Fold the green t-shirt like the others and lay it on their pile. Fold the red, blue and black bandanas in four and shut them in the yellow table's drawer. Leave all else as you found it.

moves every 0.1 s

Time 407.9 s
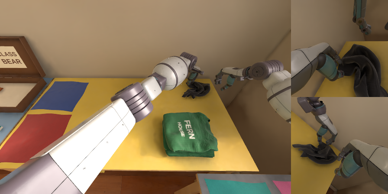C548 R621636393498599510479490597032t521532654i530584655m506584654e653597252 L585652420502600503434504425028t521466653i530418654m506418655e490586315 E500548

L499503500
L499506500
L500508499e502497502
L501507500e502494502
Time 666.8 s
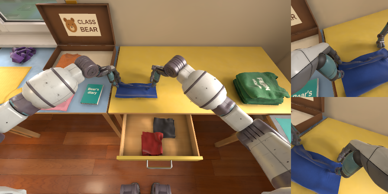C558 R514664377470594485496514599026t521535653i530582655m506582655e612625277 L455664376531594486497486401026t521465653i530418654m506419654e363604268 E500558

R497502514506500496500 L504502515506501504500
R498500517504500497500 L503501517504500504500
R497501517504499497500 L503500516504500503500
R498497515503497497500 L502497516503501503500
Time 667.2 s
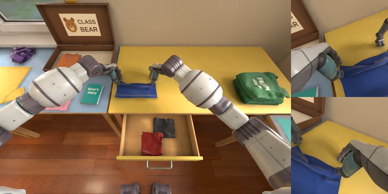C558 R513664383474596492496507600026t521535653i530582655m506582655e609625279 L456664382526596492497493400026t521465653i530418654m506419654e366606271 E500558

R498495512503494496500 L502495514503503503500
R500490510502492497500e503487514 L501490511502503503500
R500486508501492498500 L500487508501503502500
R501483505500493499500 L499483506500503502500
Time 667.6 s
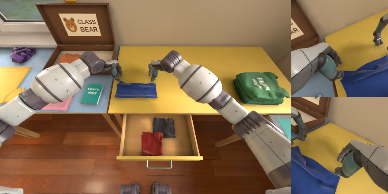C558 R513661387479597492487505599026t521535653i530582655m506582655e609621285 L456661387522597494493495400026t521465653i530418654m506419654e368605275 E500558

R499484502500493499500 L499484503500503501500
R499487501500495499500 L499487501500502501500
R499491501500497499500 L499491501
R500496500
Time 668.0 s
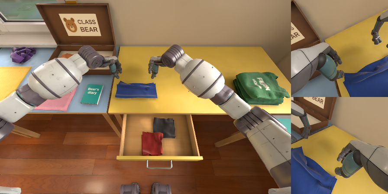C558 R513656388481598491480505598026t521535653i530582655m506582655e610618288 L456656388520598493490495401026t521465653i530418654m506419654e367602277 E500558

L500498500
hold
hold
hold
hold
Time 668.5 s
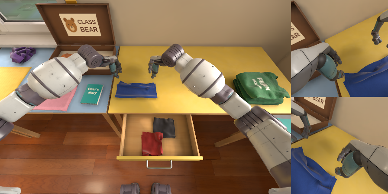C558 R513655388481598491479505598026t521535653i530582655m506582655e610618288 L456655388520598493490495401026t521465653i530418654m506419654e367602277 E500558

R499500490501493500500t500499500i500501500m500501500 L501499500502507499500e496494500
R497499479502487499500t500495500i500505500m500505500 L503498500503514499500
R497499473502484499500t500492500i500508500m500508500 L504497500504518498500
R495499473502484499500t500490500i500510500m500510500 L506498499504518498500
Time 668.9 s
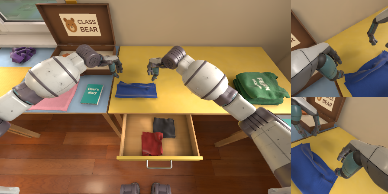C558 R512655382484598491466503594035t521530653i530586655m506586655e614617286 L457655388520598493475498403026t521465653i530418654m506419654e366600277 E500558

R494500474502483499500t500489500i500510500m500511500 L507499499505518498500
R492500474502482498500t500489500i500511500m500511500 L508499500505519498500
R492500477502482498500t500489500i500510500m500510500 L509499500504519498500
R491499479502483499500 L510499499504519497500
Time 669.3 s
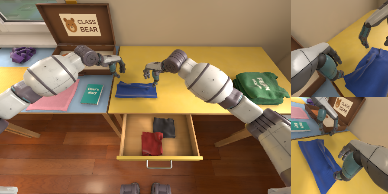C558 R509655371489599491444501583063t521517653i530600655m506600655e619615284 L460654388521598494451505413026t521465653i530418654m506419654e365598278 E500558

R490500481501483499500 L512499499504519497500
R489500483501483499500 L512500498505519498500
R489500487502482499500 L513500498505519498500e507500509
R488500489502482499500 L513501498504519497500
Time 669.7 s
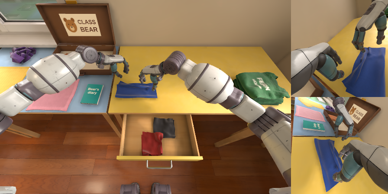C558 R505655364492599491426500567069t521513653i530603655m506603655e620613285 L465654387522597495430512430026t521465653i530418654m506419654e368598281 E500558

R486500492502482499500 L515501498503519496500
R483501492502482499500 L518501496503519495500
R480502493503482499500e489495515 L522502493503518495500
R478502494503483499500 L523502492502517495500
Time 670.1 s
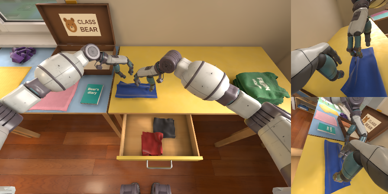C558 R499655361496600494411499546069t521513653i530603655m506603655e617611289 L472654385527596493415520451026t521465653i530418654m506419654e373602284 E500558

R478503494502483499500 L524503492502517495500
R478503495502484499500 L524503492502517495500
R479505496502483499500 L523505491502518496500
R479506497503483499500 L523505491502518495500
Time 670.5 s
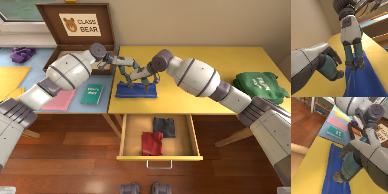C558 R490657359499600497403499524069t521513653i530603655m506603655e610610295 L482656382531595489407527473026t521465653i530418654m506419654e382606289 E500558

R483508497503483499500 L520507493502518495500e524506514
R486510498502485499500 L517511495502516496500
R491515499501489499500 L512516497501512497500
R493521500500493500500 L509522497500508498500
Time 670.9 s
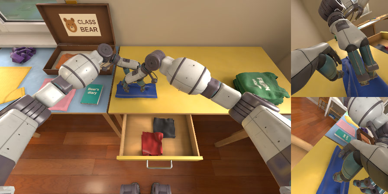C558 R484661359500600500400500504069t521513653i530603655m506603655e603611299 L490660379534593485406533495026t521465653i530418654m506419654e391609294 E500558

R497519500500496500500 L505520498500505499500
R498512500 L502513499
R499505500 L501506499500501500500
hold
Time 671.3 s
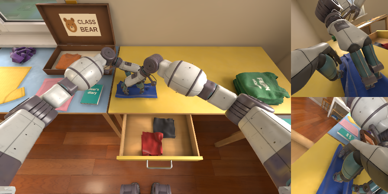C558 R483667359500600500400500500069t521513653i530603655m506603655e601613299 L491665379534592483406534499025t521464653i530418654m506419654e395611295 E500558

hold
hold
R500501498500499500500m500501499 Lt500502501
R500502495500498500500
R500502493500497500500
